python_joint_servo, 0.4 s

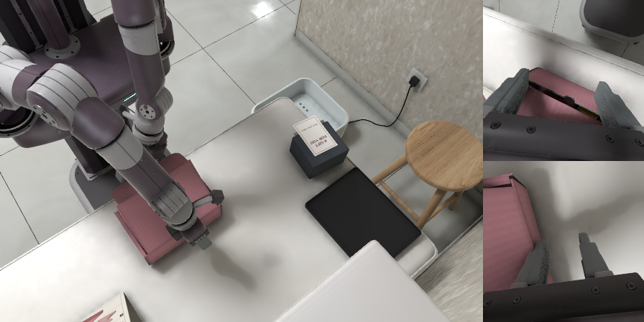R joints -22 51 9 86 14 22 100, 520 19 763, 16 16 -97, 99 -2 16, 44. L joints -26 -5 58 106 62 23 -27, 297 -10 816, -1 -38 -93, -10 92 -38, 94. Torso joints 615. Base. Camera 833 -118 1754, -37 31 -88, 61 80 2
right.servo_j([-0.385, 0.886, 0.161, 1.509, 0.248, 0.380, 1.739])
right.gripper.move(0.044)
left.servo_j([-0.450, -0.083, 1.011, 1.849, 1.090, 0.398, -0.475])
left.gripper.move(0.094)
torso.move(0.615)
base.move(0.000, 0.000, 0.000)

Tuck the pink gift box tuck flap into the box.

right.servo_j([-0.386, 0.868, 0.225, 1.468, 0.250, 0.377, 1.739])
left.servo_j([-0.355, -0.117, 0.936, 1.956, 1.294, 0.500, -0.327])
torso.move(0.619)
